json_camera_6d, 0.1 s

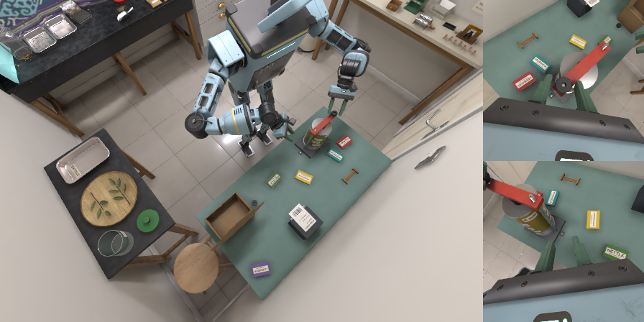R 243 -122 1062, 64 39 66, -19 92 -35, 34. L 464 -241 1082, -12 87 48, -98 -19 9, 44. Base. Camera 1168, -2 -37 -93
{"right": {"position": [0.243, -0.122, 1.062], "rotation": [0.741, -0.104, -0.663, -0.188, 0.916, -0.353], "gripper": 0.034}, "left": {"position": [0.464, -0.241, 1.082], "rotation": [-0.165, 0.463, -0.871, -0.978, -0.188, 0.086], "gripper": 0.044}, "base": [0.000, 0.000, 0.000]}

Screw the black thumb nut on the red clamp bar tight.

{"right": {"position": [0.243, -0.122, 1.062], "rotation": [0.741, -0.104, -0.663, -0.188, 0.917, -0.353], "gripper": 0.034}, "left": {"position": [0.464, -0.240, 1.081], "rotation": [-0.117, 0.582, -0.805, -0.990, -0.137, 0.045], "gripper": 0.044}, "base": [0.000, 0.000, 0.000]}
